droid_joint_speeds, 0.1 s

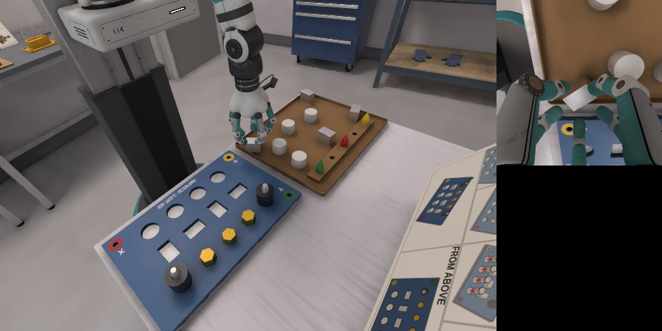R joints -11 45 120 0 14 66, 472 79 61, 0 0 -100, 57 -82 0, 50, tips 0 -33 146, 31 -10 146, 19 26 146, -19 27 147, -31 -10 146. Torso joints 807. Camera 874 -326 513, -51 48 -71, 74 67 -8

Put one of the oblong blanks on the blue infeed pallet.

[0.00, 0.09, -0.06, 0.00, -0.03, 0.00, 0.68, 0.000, 0.000, 0.000, 0.000, 0.000, 0.000, 0.000, 0.000, 0.000, 0.000, 0.000, 0.000, 0.000, 0.000, 0.000, 0.000]
